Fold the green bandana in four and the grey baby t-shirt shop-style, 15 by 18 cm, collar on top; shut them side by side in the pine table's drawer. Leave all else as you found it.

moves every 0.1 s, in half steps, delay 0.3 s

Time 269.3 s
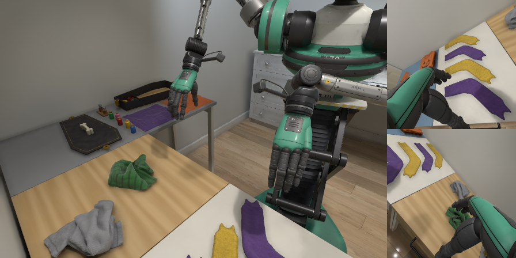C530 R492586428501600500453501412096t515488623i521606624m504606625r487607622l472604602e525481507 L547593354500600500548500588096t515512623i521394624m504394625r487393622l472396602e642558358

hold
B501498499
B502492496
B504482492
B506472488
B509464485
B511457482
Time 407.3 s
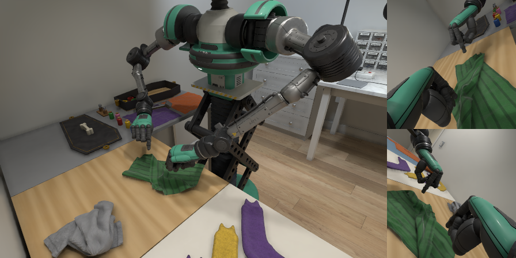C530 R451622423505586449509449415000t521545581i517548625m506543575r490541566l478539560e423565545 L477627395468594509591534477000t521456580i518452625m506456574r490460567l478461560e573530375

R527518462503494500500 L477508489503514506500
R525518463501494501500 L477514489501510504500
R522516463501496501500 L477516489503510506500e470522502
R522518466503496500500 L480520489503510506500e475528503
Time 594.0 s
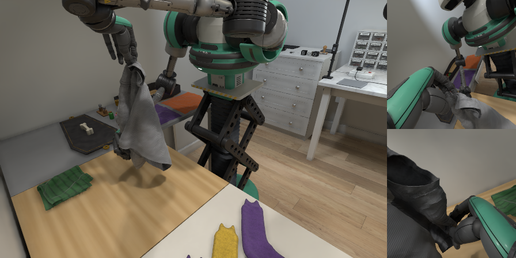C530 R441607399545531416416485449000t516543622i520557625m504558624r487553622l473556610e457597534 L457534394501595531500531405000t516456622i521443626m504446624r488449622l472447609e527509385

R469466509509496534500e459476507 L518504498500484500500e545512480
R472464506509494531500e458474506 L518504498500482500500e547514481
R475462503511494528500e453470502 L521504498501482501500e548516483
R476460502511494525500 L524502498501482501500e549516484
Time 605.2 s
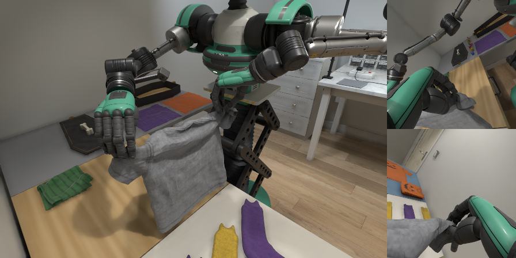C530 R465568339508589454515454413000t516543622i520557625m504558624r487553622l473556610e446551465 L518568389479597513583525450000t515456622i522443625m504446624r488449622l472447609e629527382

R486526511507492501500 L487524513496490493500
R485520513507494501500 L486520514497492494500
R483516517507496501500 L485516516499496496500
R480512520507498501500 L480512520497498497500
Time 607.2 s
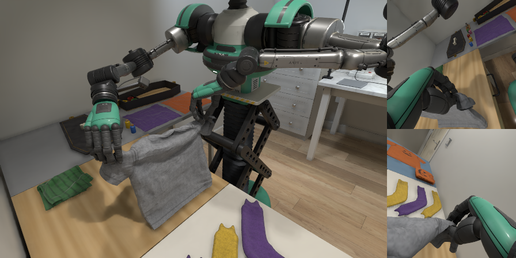C530 R451581353508595468523467408000t516543622i520557625m504558624r487553622l473556610e440554474 L504581404489599505589512456000t515456622i522443625m504446624r488449622l472447609e611532369

R479514521503500500500 L478514523499500496500
R471520530 L469518531499500496500e445508476
R469520531503500500500 L468520533499500496500e443508478
R469522531 L469522531497500497500e443508481
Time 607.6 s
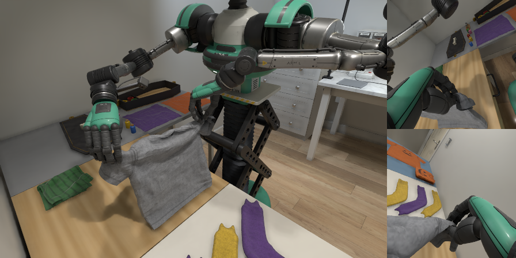C530 R450581355507595468523467408000t516543622i520557625m504558624r487553622l473556610e440554474 L503581405490599505589511456000t515456622i522443625m504446624r488449622l472447609e610532368

R471524533 L471524533497500497500
R471528533 L471526533497500497500
R471528533 L469530534499498496500
R468532533 L468532533499500496500
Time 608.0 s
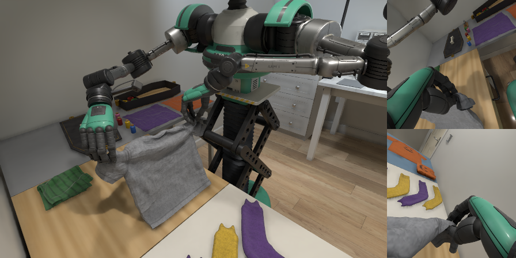C530 R444586361507595470523469408000t516543622i520557625m504558624r487553622l473556610e438556480 L496586411493600504590508456000t515456622i522443625m504446624r488449622l472447609e599534363

R469530531 L468530533499500496500
R469534531 L469530531497500497500
R472532531497500500500 L472532531
R471534533496500499500 L473534530499500499500
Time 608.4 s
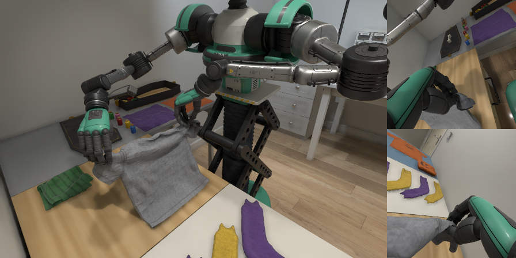C530 R438592367507595470523469408000t516543622i520557625m504558624r487553622l473556610e436559486 L490592418496600502590505456000t515456622i522443625m504446624r488449622l472447609e587538361

R472534531496500499500 L473534530
R471534530496500499500 L471532530499500499500
R472536531496500499500 L471534530499500499500e449518509
R472534531496500499500 L472534528499500499500
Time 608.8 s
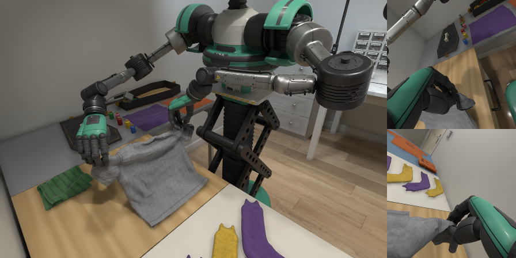C530 R432599373508594468523467408000t516543622i520557625m504558624r487553622l473556610e436562492 L484599424498600501590502456000t515456622i522443625m504446624r488449622l472447609e575543361

R473534530496500499500 L472534528499500499500
R473534530496500499500 L475532528497500497500
R475534528496500499500 L475532528
R473532527494500500500e504512518 L473530527500500497500
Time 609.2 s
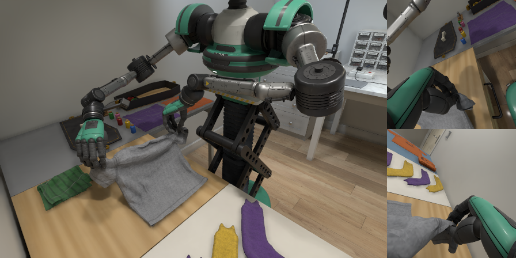C530 R426606380509593465523463410000t516543622i520557625m504558624r487553622l473556610e437567498 L478607430500600500590501456000t515456622i522443625m504446624r488449622l472447609e563548363

R473532527494500500500e503512517 L473532527500500497500
R473532530496500499500 L473530527497500497500
R475530528496500499500 L475530528497500497500
R476528527496500499500 L473528527497500497500
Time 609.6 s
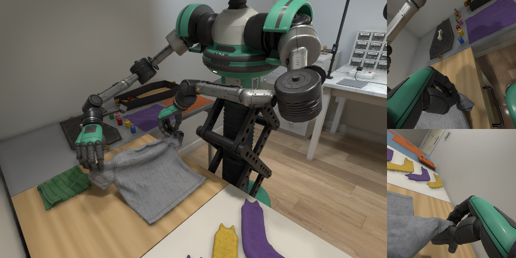C530 R421612385509592461522460411000t516543622i520557625m504558624r487553622l473556610e438569501 L473612435502600500590498456000t515456622i522443625m504446624r488449622l472447609e556552366

R478528526496500499500 L476528527
R478528526496500499500 L476526524499500499500
R476526524496500499500 L478526523500500497500
R478526526496500499500 L478524523
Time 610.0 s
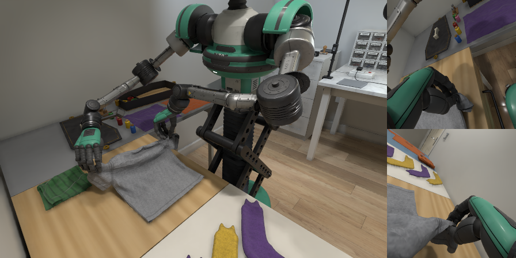C530 R416618390510590459522457412000t516543622i520557625m504558624r487553622l473556610e439572504 L468618441504600498590495456000t515456622i522443625m504446624r488449622l472447609e548556370

R478524526496500499500 L478522526499500499500e469508523
R479524524496500499500 L479522524499500499500
R479522521494500500500 L478522523
R483520520 L482520519499500499500
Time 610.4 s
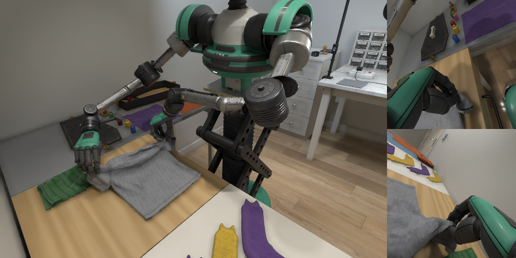C530 R411624395511589456521454414000t516543622i520557625m504558624r487553622l473556610e441574505 L463624445506600498590494456000t515456622i522443625m504446624r488449622l472447609e542559375

R486516517496500499500 L485516516
R489512514 L489510511499500499500
R492508509 L493506510
R496502504 L496502504
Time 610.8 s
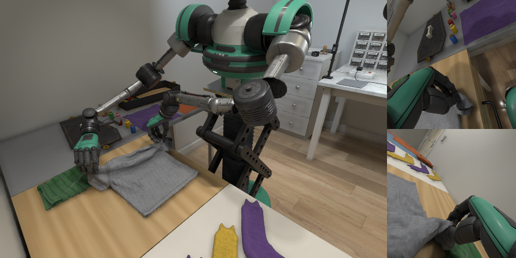C530 R407628399511587453521451415000t516543622i520557625m504558624r487553622l473556610e443576505 L459628450507600496589492456000t515456622i522443625m504446624r488449622l472447609e536561380

hold
L500500500
hold
R500500500
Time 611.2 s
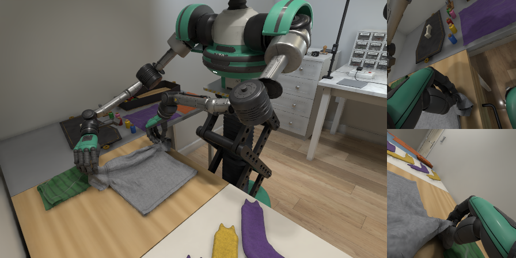C530 R405629401512587452521450416000t516543622i520557625m504558624r487553622l473556610e443577504 L458629451508600496589491456000t515456622i522443625m504446624r488449622l472447609e534562382

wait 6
R501502499 L500502500
R503504497497500500500 L501504499
R504508496 L504508496
R506510497497500500500 L506510494499500499500
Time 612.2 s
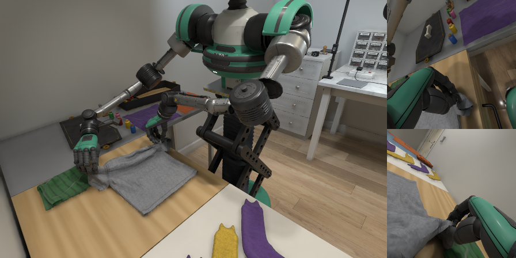C530 R405629401512587452521450416000t516543622i520557625m504558624r487553622l473556610e443577504 L458629451508600496589491456000t515456622i522443625m504446624r488449622l472447609e534562382

R506512494 L507512493
R507514493497500500500 L507514493
R508514491496500499500 L508516491500498497500
R510516493 L508514491
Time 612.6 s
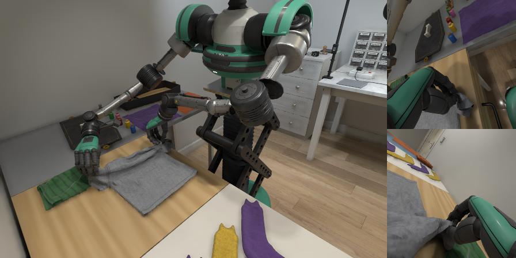C530 R406631400512586451521449417000t516543622i520557625m504558624r487553622l473556610e444577503 L458631451508600496589491456000t515456622i522443625m504446624r488449622l472447609e535563382

R508516491497500500500 L508514491500500497500
R508514491497500500500 L510514493499500499500
R508512491 L510514493497500497500
R508512491497500500500 L510512493
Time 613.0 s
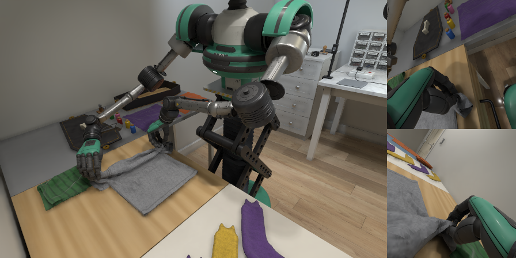C530 R408634399513585449520447418000t516543622i520557625m504558624r487553622l473556610e446579501 L460634449510599496590490457000t515456622i522443625m504446624r488449622l472447609e536564382

R508512491 L508512491
R507512493497500500500 L507510493500500497500
R506508494499500499500 L506508494
R504506496 L504506496499500499500
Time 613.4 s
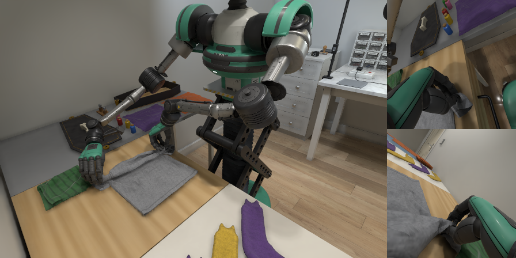C530 R409637397513584447520446419000t516543622i520557625m504558624r487553622l473556610e447580498 L462637447511599494589488457000t515456622i522443625m504446624r488449622l472447609e537564382

hold
hold
hold
hold
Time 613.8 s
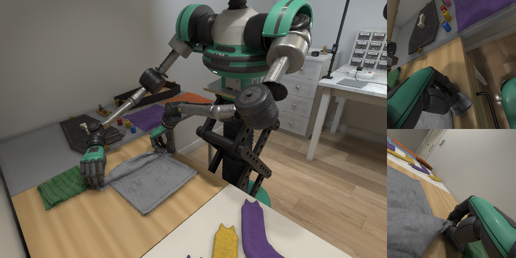C530 R410639395513583446520445419000t516543622i520557625m504558624r487553622l473556610e448580496 L463639446512599494589486457000t515456622i522443625m504446624r488449622l472447609e538565381

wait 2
Rl500499500
Rt501506498i500493498r500501500l500501500 Lt502492497i499507497m500501500r500499500l500498500
Rt500499500i501498499m500501500r500505500l500504500 Lt501501500i499502499m500497501r499494500l500494500
Rt499491502i501503500m500503501r500508500l500505499 Lt500509502i500497500m500494501r500492500l499492500
Rt499490502i500505500m500504501r500507500l500506499 Lt500511502i500496500m500493501r500491500l500492500
Rt499489503i500505501l500505500 Lt500510502i500495500m499494501l501494500
R500500500t499490502 Lt500505501i500497500
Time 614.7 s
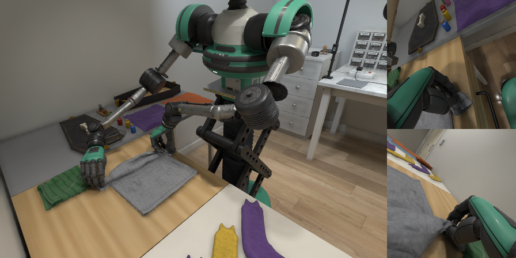C530 R410639395513583446520445419001t516542622i521557625m504558624r487556622l473558610e448580496 L463639446512599494589486457000t515458623i521443625m504444624r487446621l472443609e538565381

Rt499490502 Li500499500
Rt499490502r500501500l500501500 Lm500498501r500499500
Rt499485502i500504500m500505500r500505500l500505500 Lt500504499i500495500m500493500r500495500l500495500
Rt499484502l500505500 Lm500492500r500495500
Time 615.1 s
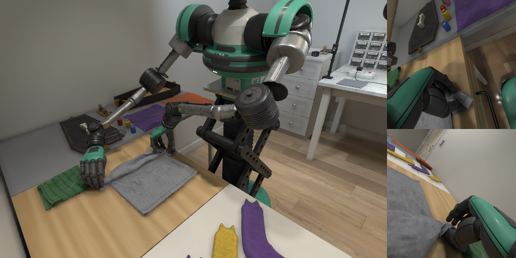C530 R411638395513583446520444419012t515535623i521562626m504562625r487561622l473564609e448580496 L463639446512599494589486457015t515468625i521438625m504438625r488438622l473436609e538565381

R499506501500500500500t499483501 Lt500504500
Rt500484501m500501500 Li500499500m501496500
R500508503
Rt499485502 Lm500499501
Lm500500501
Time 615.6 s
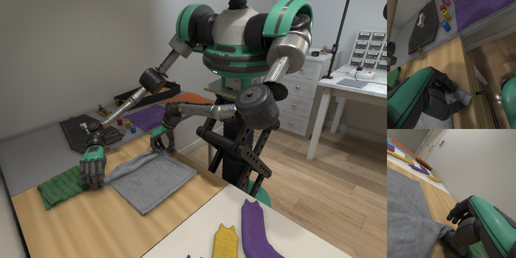C530 R410638395513583446520444420020t515531624i521566626m504566625r487566622l472568609e448580495 L463639446512599494589486457024t515472624i521434625m504432625r488434621l473431609e538565381

hold
Rt499486502 Lm500501501
hold
Rt499486503
Rt499485503 Lm500501500
Rt499484502i500501500m500501500r500501500l500501500 Li500499500m499500500r500499500l500499500
R501510504 L500500500
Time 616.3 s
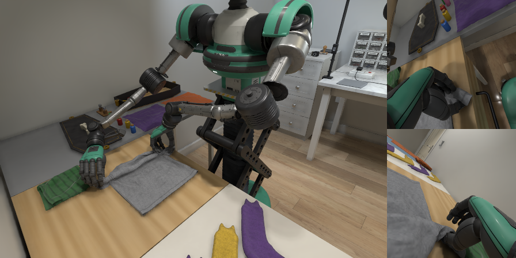C530 R410637395513583445520444420023t515528623i521566626m504566625r487566622l472569609e448580495 L463639446512599494589486457025t514473625i521433625m504432626r488433621l473431609e538565381

R500508506r500501500l500501500 L500498500
R500504508t499484501 L500494500501500501500m501500500
R500500508 L499490499
R499494510 L499486499503500503500m501500499
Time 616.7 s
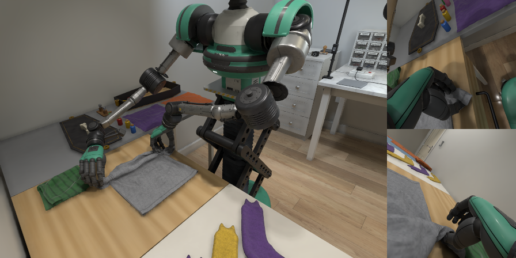C530 R411637395513583445520444420025t515527624i521567626m504567625r487567622l472569609e448580496 L463638446512599494589486457026t514473625i521433625m503432626r488433621l473430609e538565381

R499488510 L500480500501500504500t501504500i500497500m500497499r500496500l500497500
R499482513t500492501e490496530 L501476499501498504500i500496500m500496500l500496500e506488489
R499474513503504500500t500497501 L504472496501496504500t500504500e507486487
R496464516506508500500t501502500 L507464490503490506500
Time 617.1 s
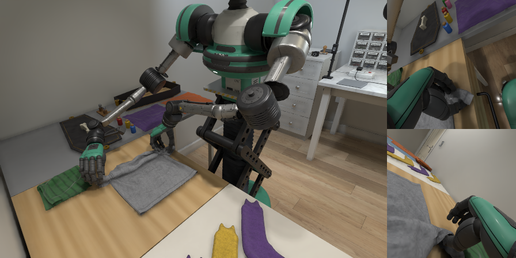C530 R410635396513583446520444420034t514519625i521567626m504567625r487568622l472570609e448580498 L463636446511599495589488457026t515473625i521432625m504432625r488432622l473430609e539564380

R496454516507510501500t501510499 L508456486503488508500r500499500
R493450518509512503500t501511499 L513450479503486508500
R494450520509512503500t500509499 L514448474503486508500
R492454523507512501500 L515454470504486507500
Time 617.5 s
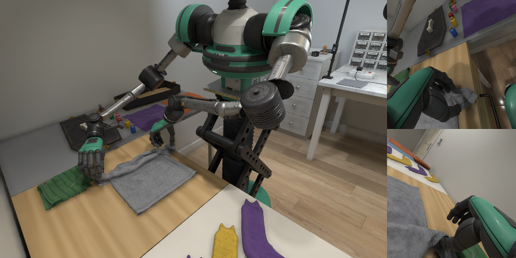C530 R410630399511585448517447417037t514515626i521567626m504567625r487568622l472570609e445579506 L464630445507600497592493461034t515478625i521429625m504429625r488429622l472427609e541562378

R492462523507510501500 L517464469503484506500t500503500i500497500m500497500r500497500l500496500
R492472523506510500500 L517478466501482504500t500509500i500491500m500491500r500491500l500491500
R493480524504510499500 L518486465501480504500t500512500i500488500m500488500r500488500l501490500
R495484525504512499500 L520490460500480503500
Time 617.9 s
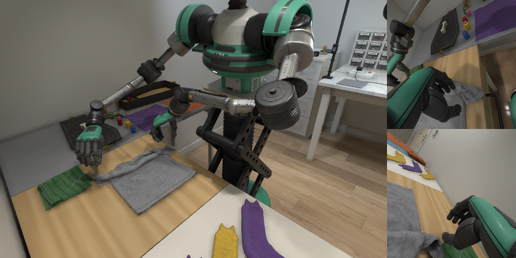C530 R408621403506588452511452413027t515525625i521567626m504567625r487568622l472570609e442575517 L467620439501600500595499470034t515478625i521428625m504429625r488428622l472426609e548560373

R493484527503512500500 L522490455499478504500l500495500e538492484
R495484528503510500500 L524490450499478504500e542488483
R496486530503510500500 L525490446500478503500e548490486
R495486528503510500500 L524490442500478503500
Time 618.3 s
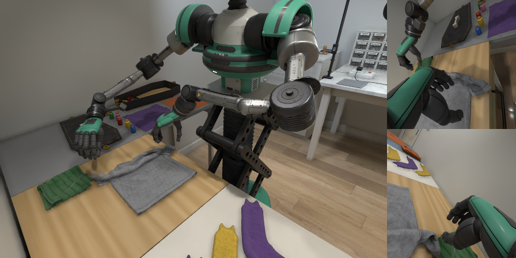C530 R406617408502589455504455411027t515526625i521567626m504567625r487568622l472570609e439571524 L470617432498600500599502483058t515489625i521417625m504417626r488416622l473416609e556560369

R495488531504510501500 L526494436500478503500
R493490533506510500500 L531496435499478501500
R495490534504510499500 L531494429499478501500
R496492535503510500500e496468533 L532494425500478503500
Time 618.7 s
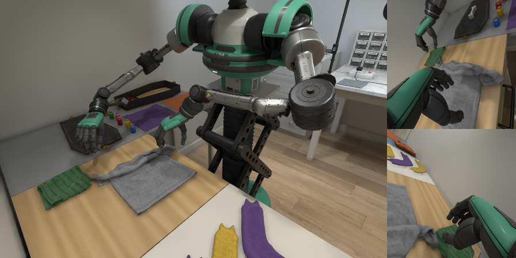C530 R405614414499590457498457410027t515526625i521567626m504567625r487568622l472570609e438566531 L475615421495600500600505499059t515490625i521416625m504416625r488416622l473413610e566558366

R496492535503510500500 L533496421500480503500
R496490535503510500500 L536496418500480503500
R496494535504510499500 L536498418500480503500e561472498
R495496534503510500500 L535498422500480503500e555472501
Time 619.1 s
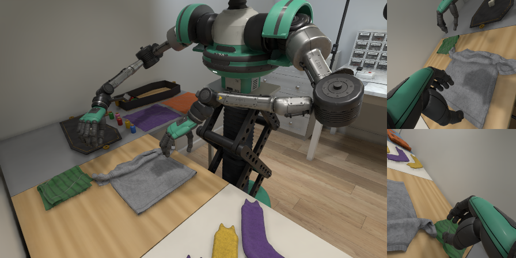C530 R404612422496591460490460409027t515526625i521567626m504567625r487568622l472570609e438559539 L482614404494600499599506516059t515490625i521416625m504416625r488416622l473413610e582554364

R496498530503508500500 L529498430500482503500e545476503
R497498523503506500500 L522498446499488501500
R500500514 L515500465500492500500
R500500506 L507498482
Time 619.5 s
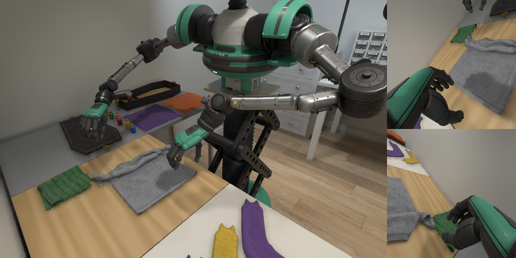C530 R403611428494592462485461409027t515526625i521567626m504567625r487568622l472570609e438555544 L488614390492600498596508528059t515490625i521416625m504416625r488415622l473413610e591550364

R500500503 L501500493500498500500
hold
hold
R506502500503504500500i500501500r500501500l500501500 L490502504500498500500t500501500m500499500
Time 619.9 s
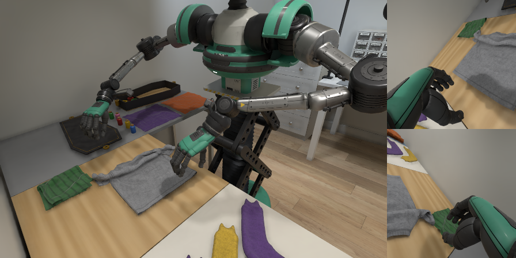C530 R403611431493593463483462409027t515526625i521567626m504567625r487568622l472570609e438552546 L491614383492600498594508533059t515490625i521416625m504416625r488415622l473413610e596547365

R514506500504510499500t500494500i500507500m500506500r500507500l500507500 L479506507500496500500t500506500i500494500m500494500r500494500l500495499
R523510500507514496500t500489500i500512500m500512500r500512500l500511500 L463510512501492499500t500512500i500488500m500488500r500488500l500491497
R530514501510518493500t500484500i500516500m500516500r501513500l500516500 L453512513500488497500t500516500i500485500m500484500r500487500l500487495
R534516500513524493500m500512500r500512500l501509500 L445516516500486497500t500513499i500488500m500488500r500489500
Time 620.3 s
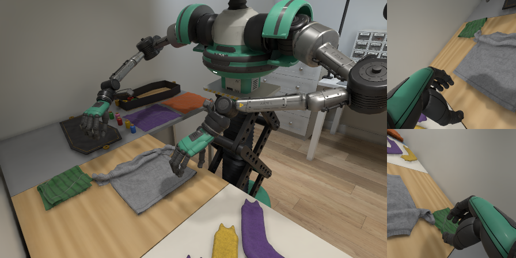C530 R404612431492593464481463409027t515526625i521568626m504568625r487568622l472570609e438552546 L489614384492600497594509533060t515491625i521416625m504416625r488415622l473413609e596548365

R537520500514528494500r500507500l501504500 L441522517500484497500r500493500
R535522498514530494500l500502500 L444524517501484499500
R533524498514530494500e513538487 L448524516501484499500
R530524498514530494500 L456524513501484499500
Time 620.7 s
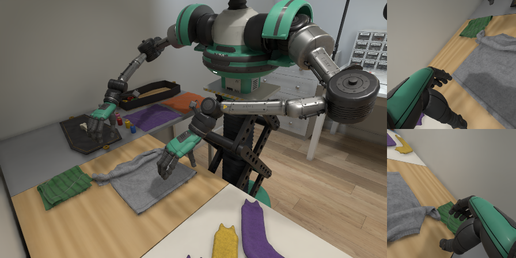C530 R410615432492596472467471410059t515510625i521584626m504584625r487584622l473586610e439554547 L480617386494600497591507541094t515508624i521398625m504399626r487400622l473401605e585553364

R530526498514530494500 L462524513500482497500
R527528496514530494500 L470526510500482497500
R523528494513530493500 L476526510501484499500e461516514
R523528494510528493500 L482530507500486500500
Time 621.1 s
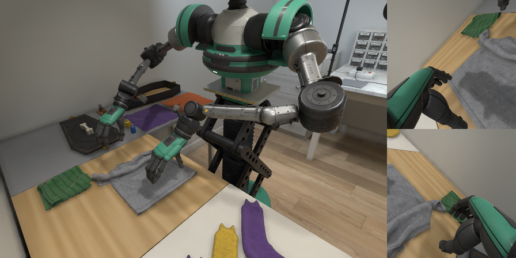C530 R416620432492598484448482417061t515509625i521585626m504585625r487586622l472588610e442562545 L470623389496600498586505551096t515509624i521398625m504398626r487398622l473400605e571560367

R523532494508526494500 L486530506500490500500
R520536494508526494500 L492534509500492500500
R517538494507526493500 L494532506500492500500
R510534496506522494500 L496532504500492500500
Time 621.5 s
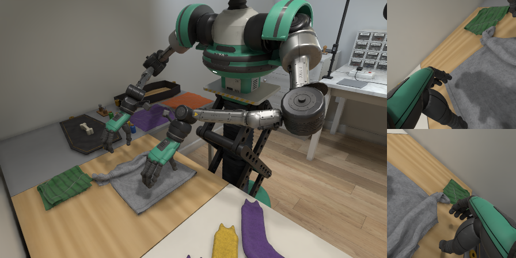C530 R421626431494600494430492429061t515509625i521585626m504585625r487586622l472588610e446573537 L465629392497600498579503561096t515509624i521398625m504398626r487398622l473400605e562565371

R506530497504518496500 L497528503500492500500
R504524499 L499522501
R503522500501504499500 L500518500
R501518499 L500516500
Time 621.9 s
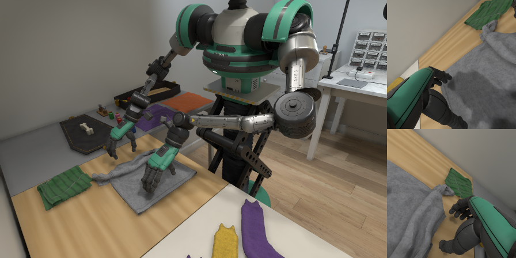C530 R423633430498600498420497440061t515509625i521585626m504585625r487586622l472588610e449578533 L464635392498600498576503565096t515509624i521398625m504398626r487398622l473400605e560568373

R500514500 L500512500
R500510500 L500508500
hold
R500502500
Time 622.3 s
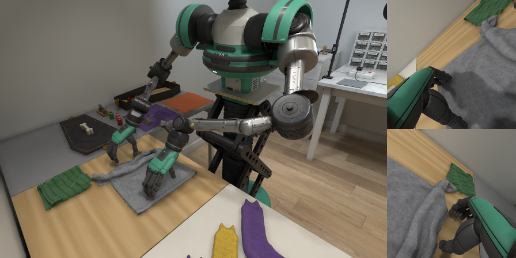C530 R424637430499600499418498443061t515509625i521585626m504585625r487586622l472588610e450581531 L464639392498600498575503566096t515509624i521398625m504398626r487398622l473400605e559570374

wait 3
R500500500 L501500499
R501502499 L500502500
L500502500
R503504497499500501500 L500502500
R503506497 L500502500
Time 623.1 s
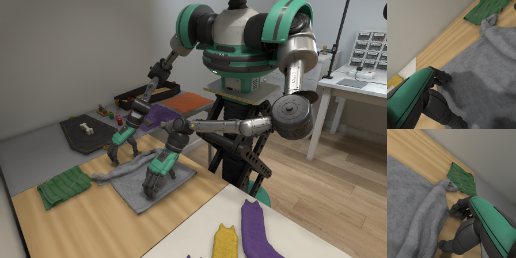C530 R424638430499600499418498443061t515509625i521585626m504585625r487586622l472588610e451581530 L464639392498600498575503566096t515509624i521398625m504398626r487398622l473400605e559570375

R504508499 L500504500
R503508497 L500504500
R503508497
R503506497 L500502500
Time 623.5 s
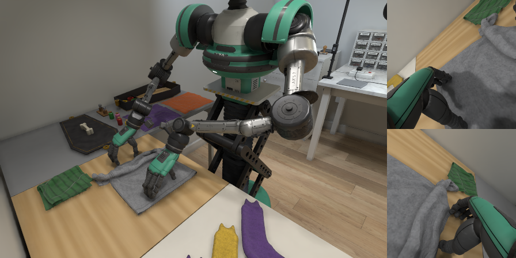C530 R424639430498600499418498443061t515509625i521585626m504585625r487586622l472588610e451582530 L464640392498600498575503566096t515509624i521398625m504398626r487398622l473400605e559570375

R503506497 L500504500
hold
R503508500t502500500 Lt501499501
Rt503500500
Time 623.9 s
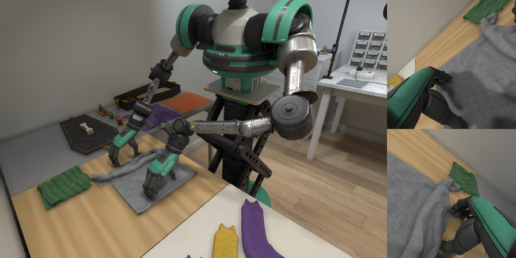C530 R425640429498600498418498443062t514508625i521585626m504585625r487586622l472588610e452582530 L464641392498600498575503566096t515509624i521398625m504398626r487398622l473400605e559571375

Rt504500500
hold
hold
Rt505500500 L501504499
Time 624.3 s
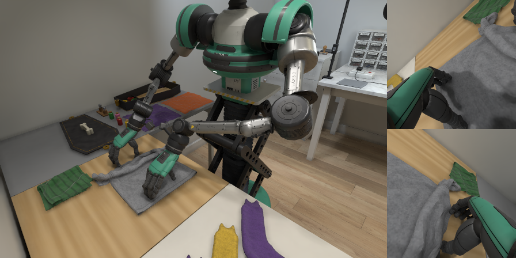C530 R425641429498600499418498443062t513508624i521585626m504585625r487586622l472588610e452583529 L464641392498600498575503566096t515509624i521398625m504398626r487398622l473400605e559571375

Ri500500499 L504504496
L507504493
Rt504500500 L510504493
L510504490
Rt504500501i500500501 L511504489e508492491
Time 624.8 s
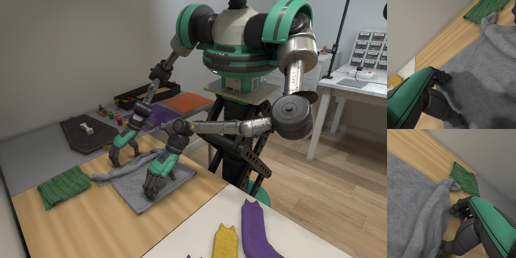C530 R425641429498600499418498442062t515508624i521585625m504585625r487586622l472588610e452583529 L464641392498600499575503566096t516509624i521398625m504398626r487398622l473400605e559571375

L513504487t498499500
R500506500 L513502487
L513502487
L513504487t498498501
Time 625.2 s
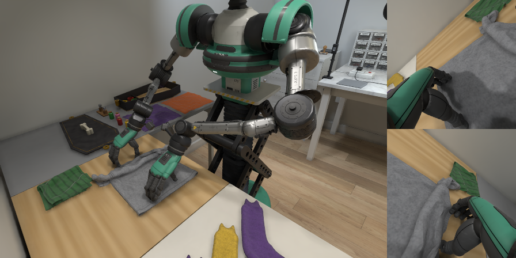C530 R425641429498600499418498442062t515508624i521585625m504585625r487586622l472588610e452583529 L466641390498600499575503566096t517509624i521398625m504398626r487398622l473400605e561570374

Rt503500500 L513504487
L513502487t498498500
Rt502500500i500500499 L513504487
L510504487t498497500
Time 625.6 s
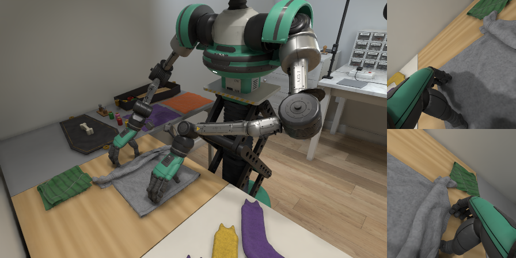C530 R425640429498600499418498442062t516508625i521585626m504585625r487586622l472588610e452583529 L468641388498600499575503566096t516509624i521398625m504398626r487398622l473400605e563569373

Rt502501501 L510502487
L513502487t498499500
L513502487t498502499
Rt502501500i500500501 L513502487t498504498
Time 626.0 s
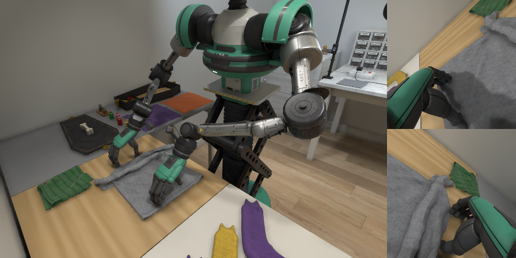C530 R425641429498600499418498442062t516508624i521585625m504585625r487586622l472588610e452583529 L470641386498600499575503566096t515509623i521398625m504398626r487398622l473400605e566568372

L508502489
Rt501499500i500498500r500499500l500499500 L507502490t500502499
Rt500504500i500496500m500498500r500493500l500494500 L506500491
Rt500508500i500494500m500497500l500493500 L506500494t501501500
